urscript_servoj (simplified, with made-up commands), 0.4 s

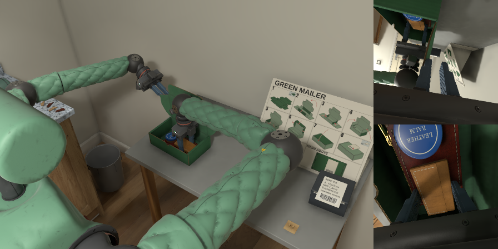R joints 86 9 -101 85 87 -78 -10, 758 184 28, -1 1 -100, 100 -5 -1, 55. L joints 74 58 -79 78 144 -75 92, 853 370 163, -8 -88 -47, 100 -9 0, 16. Torso joints 690. Base. Camera -44 -540 1007, 58 52 -63, 62 -78 -7
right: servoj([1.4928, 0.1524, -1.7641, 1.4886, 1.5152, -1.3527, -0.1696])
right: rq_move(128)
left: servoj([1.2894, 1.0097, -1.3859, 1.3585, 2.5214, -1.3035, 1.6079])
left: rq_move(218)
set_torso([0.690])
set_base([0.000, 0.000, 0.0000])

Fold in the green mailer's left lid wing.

right: servoj([1.4915, 0.1504, -1.7741, 1.4915, 1.4971, -1.3462, -0.1582])
right: rq_move(164)
left: servoj([1.3011, 1.0355, -1.4180, 1.4562, 2.5276, -1.2348, 1.6347])
left: rq_move(172)
set_torso([0.689])
